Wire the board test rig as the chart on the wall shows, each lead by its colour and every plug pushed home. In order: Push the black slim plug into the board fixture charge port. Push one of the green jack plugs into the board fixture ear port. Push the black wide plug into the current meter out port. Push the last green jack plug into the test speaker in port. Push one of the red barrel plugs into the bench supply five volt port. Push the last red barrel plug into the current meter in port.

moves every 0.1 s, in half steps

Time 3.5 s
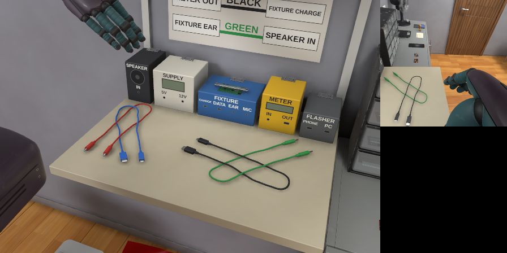C534 R466566432540588525566492426096t515488623i521606624m504606625r487607622l472604602e427470369

R500500498
Rm500498500
Ri498500500m500481499r500489501l500498501
Ri496500500m500456485r500458494l502476507
R501498496i495500500m502444462r502436467l506446496
Ri496500500m502457456r503447447l507438468
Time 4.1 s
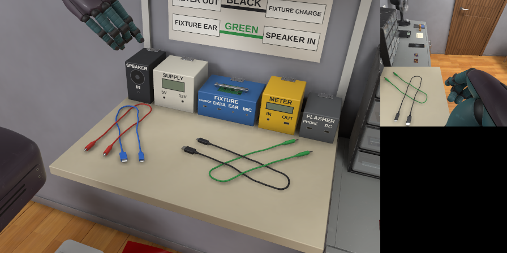C534 R466567432540588525566492426082t515488623i518606624m504563611r488565615l474579609e427470369

Rm502480467r502475452l504460454
Rl502486464
Rm500498493
Rt500501501i500498501m500500495r500500497l501501493
R500516502505498497500t500512502i500484500
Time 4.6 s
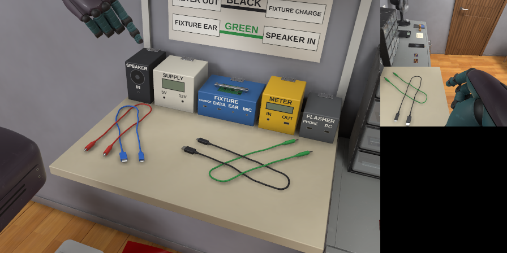C534 R466566432540588525566492426071t515488623i515605624m506543576r490540567l479538563e427470369

R498542508512496492500t500511501r500500499
R497576514519494486500t500514501
R494604519527492481500i500489486
R493622523531490478500i501488483
R491632525533488478500t500501497i501490485
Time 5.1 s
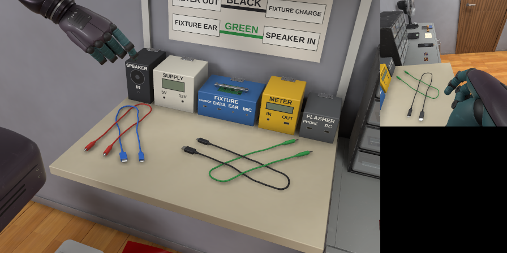C534 R466582436547579539569494428043t515504625i516580614m506544574r490540566l479539559e429475382

R491632525533490478500t500504494i501491494
R491630525533490478500t501510486i501490499
R493614521531492480500t500511483i500495500
R495592515526492485500t500510487i500495500
R498558508518496492500t500509493i500497500
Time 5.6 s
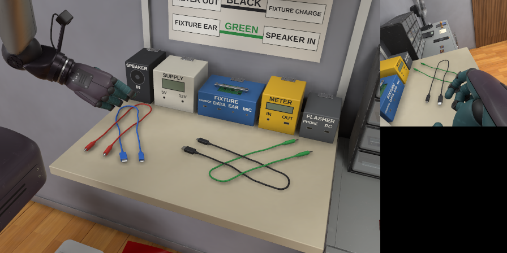C534 R464607442555561558573499432025t516516608i517570608m506543574r490540566l479539559e428494410

R500530502509498496500t501510498
Rt500502499i500498499
Rt501506498i502492496m500500498r500500498l500500498
Rt501502500i500499500m500500501r500500501l500499500
Ri500501501m500500501r500500501l500500501
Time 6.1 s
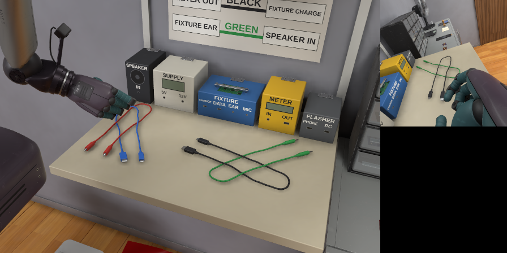C534 R464611443555557560574500432012t517526605i518563606m506543573r490540565l478539558e427499415

Ri499501501r500500501l500500501
Rt500501501i499502501
Rt500501500
R503498497t500501500
hold
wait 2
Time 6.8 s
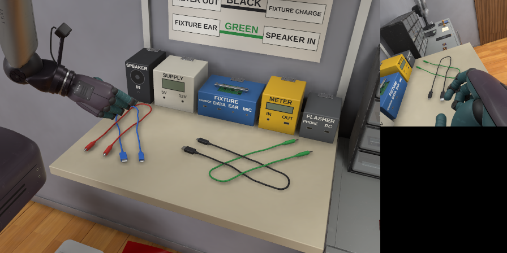C534 R465611443555557560574500432013t517527606i517567608m506543574r490540566l478539559e427499414

B500499500
B503490500
B506475500
B510460501
B512450501
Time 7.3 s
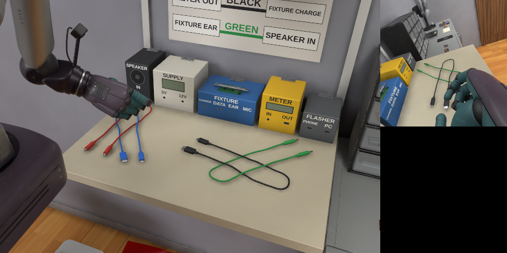C534 R476611442555557560574500432013t517527606i517567608m506543574r490540566l478539559e436499414

R503498497 B514447500
B512451500
B510462500
B506477501
hold
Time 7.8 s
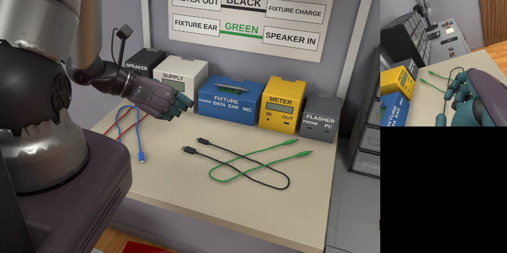C534 R497611442555558560574500433013t517527606i517567608m506543574r490540566l478539559e459498413

hold
hold
hold
hold
hold
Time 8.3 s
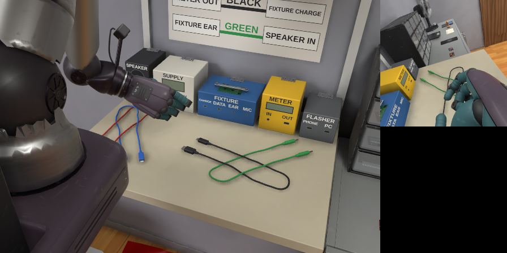C534 R496610442555557560574500433013t517527606i517567608m506543574r490540566l478539559e458498413

hold
hold
R509504498498486502500
R517510497495470505500
R529518496491452506500
R534520495488440508500
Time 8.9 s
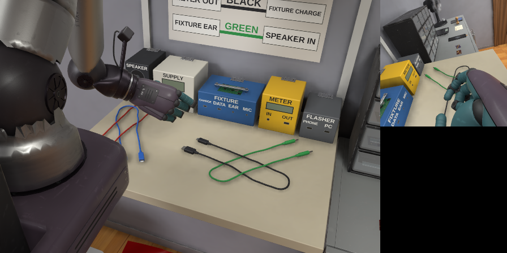C534 R498612442546560566582500443013t517527606i517567608m506543574r490540566l478539559e460498412

R538524496486432507500
R538526496487428505500
R537528498489426504500
R535530497491426502500
R537530498494426501500
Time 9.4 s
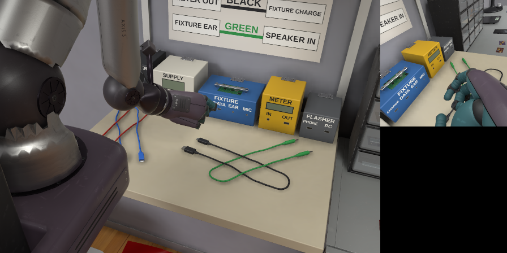C534 R504618443507567574600500491013t517527606i517567608m506543574r490540566l478539559e473499410

R537528498498426502500
R537528500498426500500
R536526502498426500500t500501500i500499500
R536526502495426497500
R536526502491428494500
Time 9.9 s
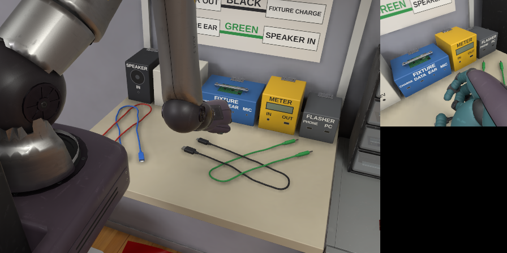C534 R510624443469569565590500543012t517528606i517566608m506543574r490540566l478539559e492504404

R536526504486428489500
R534524505481430484500
R531524507478432477500
R525524505477436473500
R519530508478440467500
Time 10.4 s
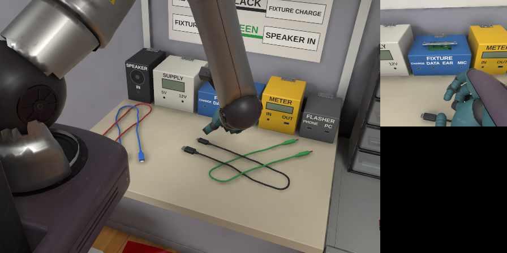C534 R516630443453581535559500581012t517528606i517566608m506543574r490540566l478539559e498508402

R510538510481446465500
R498546510484462468500
R488550508489480475500
R485536503493494484500
hold
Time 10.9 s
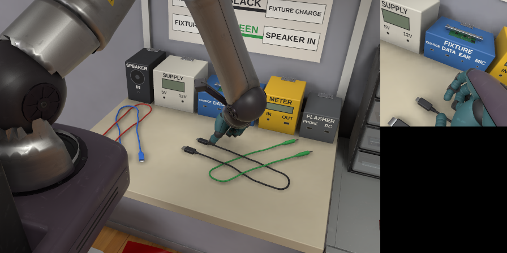C534 R517640444464592514536500593012t517528606i517566608m506543574r490540566l478539559e495513409

R496504499
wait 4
R498498500
hold
hold
R486508509502506500500
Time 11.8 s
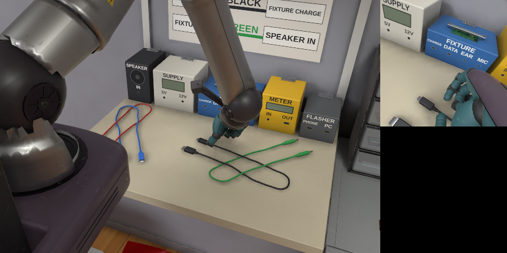C534 R516641444465593513536500593012t517528606i517566608m506543574r490540566l478539559e494513409

R476518517502510500500e484514519
R469528520502512500500e482522525
R474532517e487526524
R483530511500506500500e497524516
R491526504
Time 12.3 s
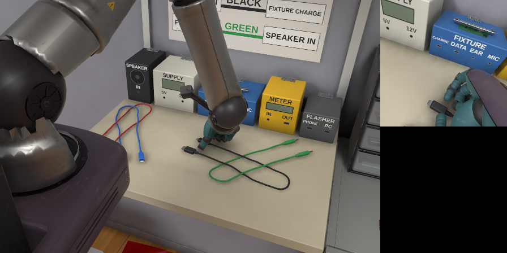C534 R512646448466593516542500591012t517528606i517566608m506543574r490540566l478539559e492517413

hold
R498506498
hold
Rt500504500i501495500
hold
Ri501495500
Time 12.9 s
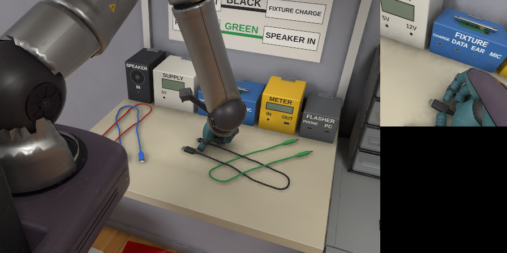C534 R511648448466593516543500590008t518530606i518563608m506543574r490540566l478539559e492518413

Rt500503500i500495500
Ri500495500
Ri500495500
Rt500500499i500498499
Rt500506497i501493496m500500498r500501498l501500498
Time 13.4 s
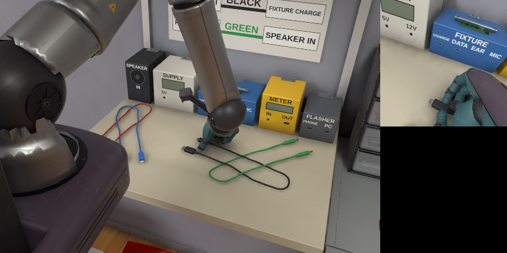C534 R511648449466593516543500590003t518532606i518558608m506543574r490540566l478539559e492518414

Rt501512494i502489493m500500497r500500497
Rt502514493i503487492m500500497l501501497
Rt501514493i503486492m500500497r500500497
R500496498t501515493i503485492m500500497r500500497l501500498
R498488498m500500497l500500498
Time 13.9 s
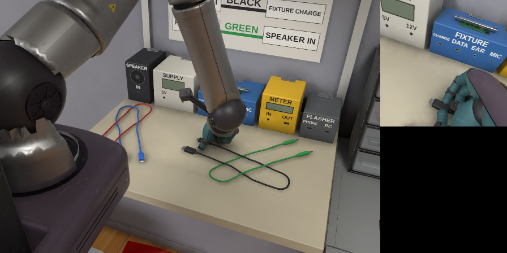C534 R511648448466593516543500590002t518534606i518558608m506543570r490540562l479540556e492518413

R498476498t501515492m500500497r500500497l500500498
R498464498t501511494i502489493m500500497l500500498
R500456498t501506497i501493496m500500497r500501497l500501498
R500456498m500500497r500501497l500501498
R500462500m500500497l500501498
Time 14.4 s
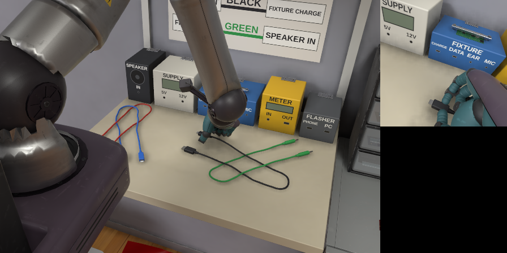C534 R511641448466593516543500590002t518534606i518557608m506543565r490541558l478541553e490512411

R498472500m500501498r500501498l500501498
R498484500
hold
R500496498m500501499r500502499
hold
hold
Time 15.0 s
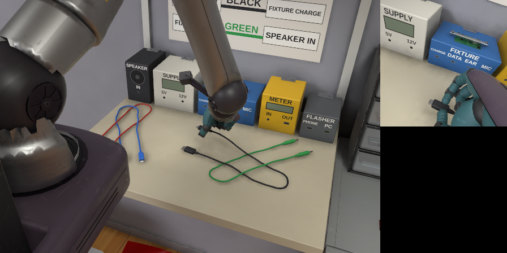C534 R511637448466593516543500590003t518534606i518557608m506545562r490543555l478542551e489509410

hold
hold
R497492503500512500500
R496486511500528498500
R492478519502544498500
R491474523502556498500
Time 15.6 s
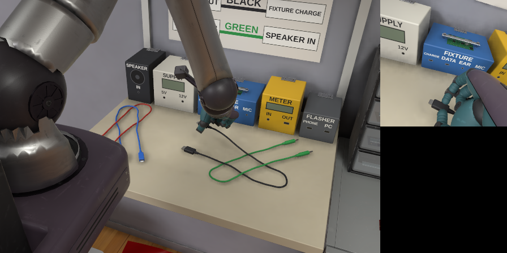C534 R511635451469593522557499582003t518534606i518557608m506545562r490543555l478542551e486507410

R491474525500562498500e420476522
R489478524500564498500e402484530
R489484524500566498500t501508496i502491495e388494536
R489492524500566498500t501509495i502490494e380506538
R490496527500566498500t501511494i502489492e367518537
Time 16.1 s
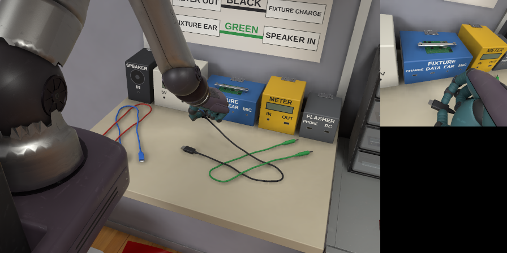C534 R510632457483593534588498547003t518534606i519557608m506545562r490543555l478542551e467504416

R490500527500566498500t502512493i502487491
R490502529500566498500t502514493i503486491
R490504529499566496500t502515492i503485490
R489508530499566496500
R487512532499566496500
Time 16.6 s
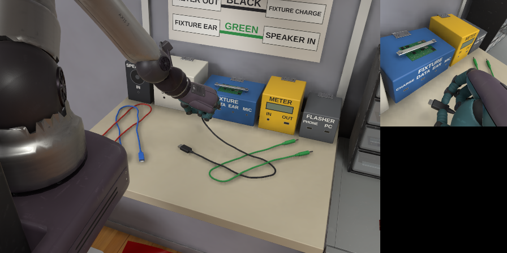C534 R509633463502593536600497501002t518534606i519557608m506545562r490543555l478542551e434514423

R488514536500564498500
R487518540500558498500e346686486
R495526544500542498500e416658492
R504534540501526496500e465618499
R509528526
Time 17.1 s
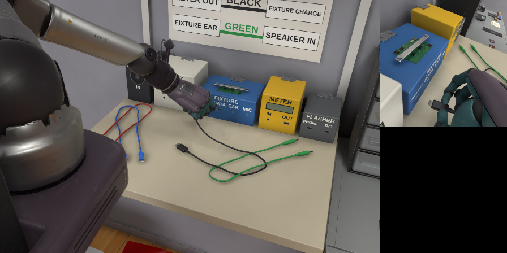C534 R508639471515593534595496468002t518534606i520557608m506545562r490543555l478542551e406547423

hold
Rt502510495i501489493
R500500498t501506497i500493495
hold
Ri501493496
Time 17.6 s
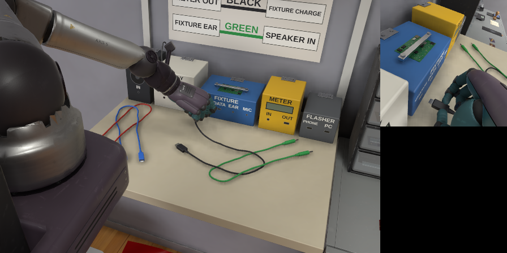C534 R508640472516593534594496467003t518534606i518558608m506545562r490543555l478542551e406551423

hold
hold
R505498497
hold
hold
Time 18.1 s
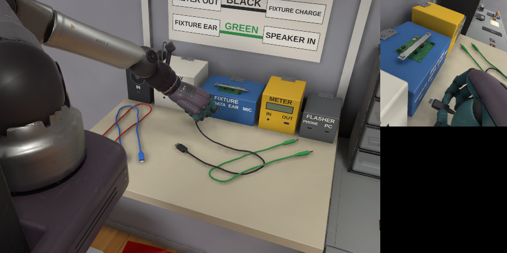C534 R509640472516593534594496467003t518534606i518558608m506545562r490543555l478542551e407551423

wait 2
R503498505500500502500
R504498511500498502500
R507498514
R508498512
R506498509
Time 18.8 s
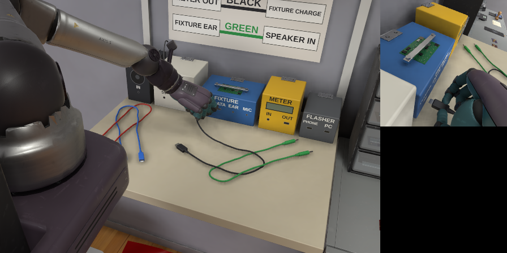C534 R509640474515593534595496468003t518534606i518558608m506545562r490543555l478542551e408550424

R505498507
R505498505
R505498505
R503498505500502500500
R503498507
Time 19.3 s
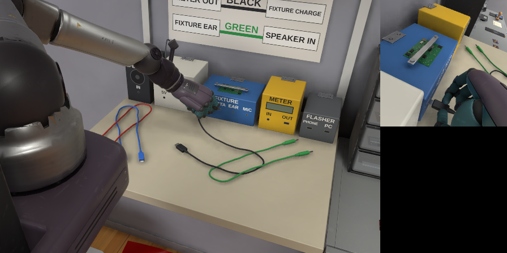C534 R510640476515593534595496468003t518534606i518558608m506545562r490543555l478542551e409551424

R501498504500502500500t502507497i502491495
Rt502509496i502489494
R502500502t502510495i503488493
Rt502512494i503487492
Rt502513493i502486490
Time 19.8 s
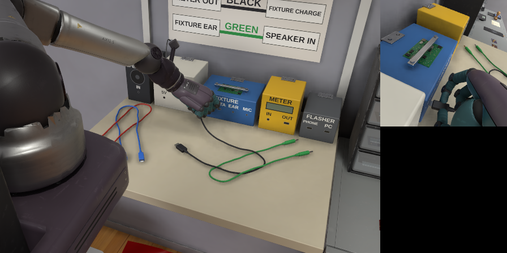C534 R511640476516593533594496467002t518535606i523557608m506545562r490543555l478542551e409552424

Rt503513493i499485489
Rt504514493
hold
R502498500
Rt503515492
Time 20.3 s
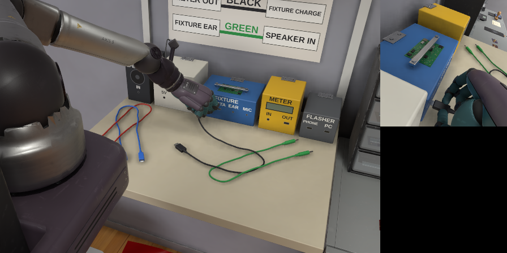C534 R510640476516593533594496467002t517534606i518558608m506545562r490543555l478542551e409552424

R500498502500508500500t503517491i504483488
R499498504500516500500
R498498508500522498500
R498496510498522498500
R499496512499518496500
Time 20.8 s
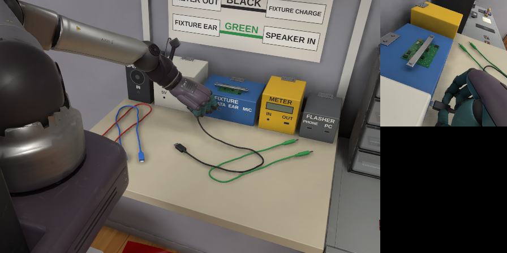C534 R510640476520593531590495457002t517534606i518558608m506545562r490543555l478542551e408557424

R501496515499512496500
R501498515501508496500
R503498515502504500500
R503498513505500507500
R504496511507498514500
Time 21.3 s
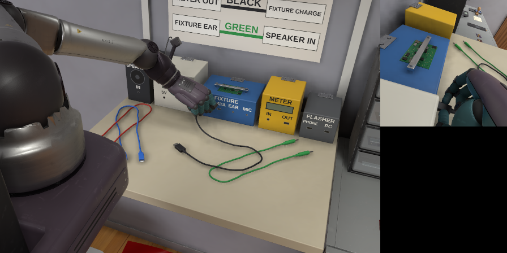C534 R510640478522593529587494451002t516534606i518558608m506545562r490543555l478542551e409560424

R504496509510498519500
R502498509512500521500
R502498509512500519500
R502498511510500519500
Rt505517491
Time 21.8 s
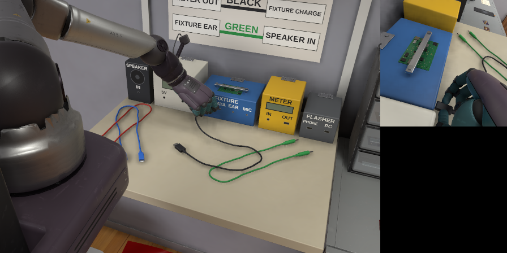C534 R510640478510593536587509451002t516534606i518558608m506545562r490543555l478542551e414550427

R501496513502498502500
R501496513497498493500
R501496515496498489500
R501496515496498489500
R503496515498498491500
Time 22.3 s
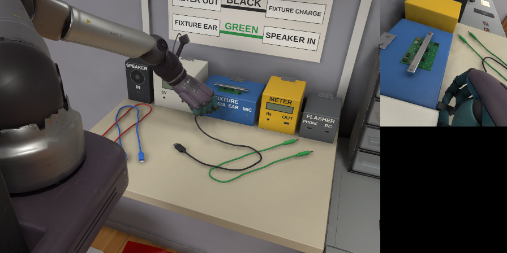C534 R510640479513593535587506451002t516534606i518558608m506545562r490543555l478542551e414552426

R502496511
hold
hold
R502498502500500500500
R500498498t504513493i503486491
R501498496t501505498i501495498
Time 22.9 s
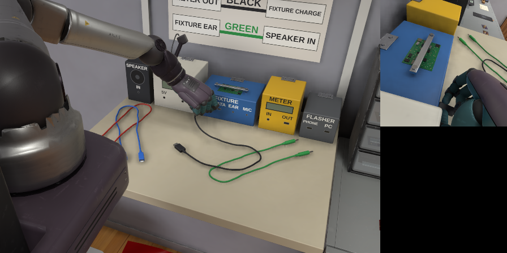C534 R511640479515593534587504452002t517534606i518558608m506545562r490543555l478542551e413554426

Rt500499500i500501500
Rt499496501i499503500
Rt500494502i499506500
Rt500494500i499507499m500499505r500498504l500498504
Rt501498499i500505499m500498507r500499503l500499503
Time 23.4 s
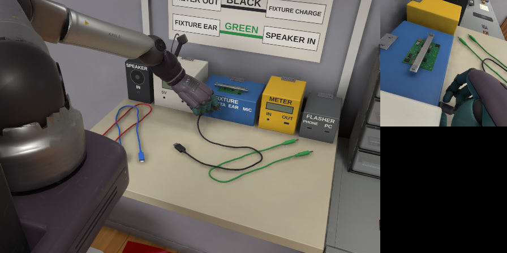C534 R510640479514593534587504452011t517529608i518563608m506545563r490543556l478541551e413553426

Rt501501499i500502500m500498508r500498507l501498506
R501498496i500499500m500500506r500499504
R499486494m500500505r500499502l500500503
R499472487r500500502l500500502
R495460474500494498500m500500502l500500502
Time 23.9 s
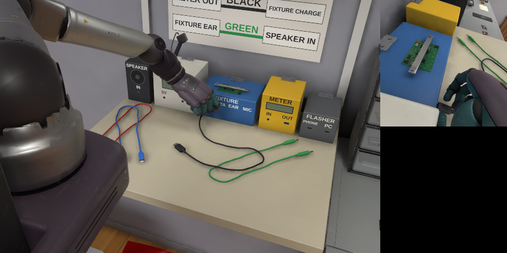C534 R510638478514593534587504452010t518529607i518565608m506543573r490541562l478540557e412552426

R493460464499488496500l501499502
R492466461499486494500r500500502
R493476464499486494500e477476485
R497486477r500500502e480488488
hold
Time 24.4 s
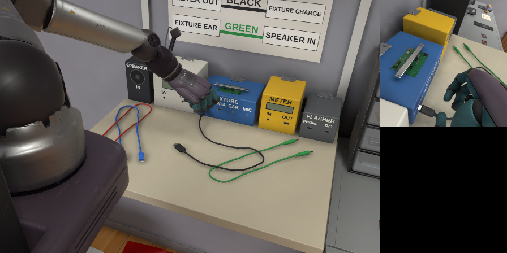C534 R509632472515593535591501459009t518530607i518565608m506543574r490541565l479539559e407544423

hold
hold
R506514511497500497500t500499500i500501500r500499500
R509528524495500493500t500498500
R510540529
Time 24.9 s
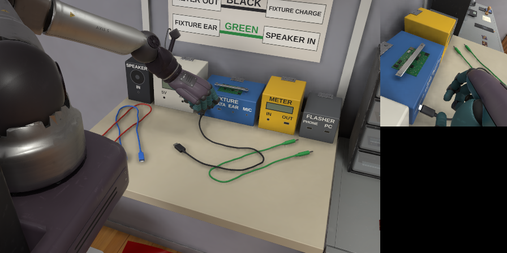C534 R509633473516593533591499460010t518529607i518565608m506543574r491540566l479539559e407548423

R509540524497500493500
R505536513
R505528507
R502518502
hold
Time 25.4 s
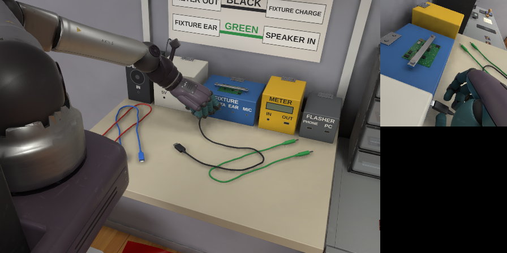C534 R510641477519593532591495460012t518528607i518566608m506543574r491540566l479539559e408557424

R500502498
Rt500505500i501495500
hold
Ri500495500
Ri500495500
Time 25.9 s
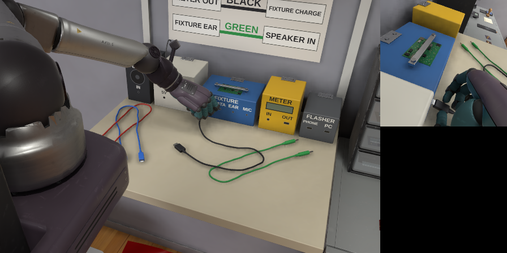C534 R510641477519593532591495460005t518532607i518561608m506543574r491540566l479539559e408557424

Rt500501500i500495500
Rt500502500i500497500
Rt500503500i500501500
Rt500504499
Rt500502498i501495497
